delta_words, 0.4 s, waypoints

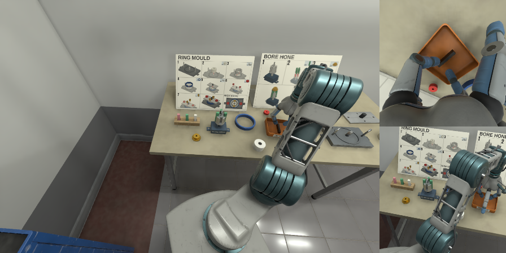R 478 608 539, 0 100 0, -98 0 19, 25, tips 0 -22 157, 116 0 145, 0 22 157, -116 0 145. Camera 653, 0 77 64, 100 0 0

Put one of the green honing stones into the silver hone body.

R left 112 up 68 away 29 ccw 23 open 4t500498500i508500493m500502500r492500494
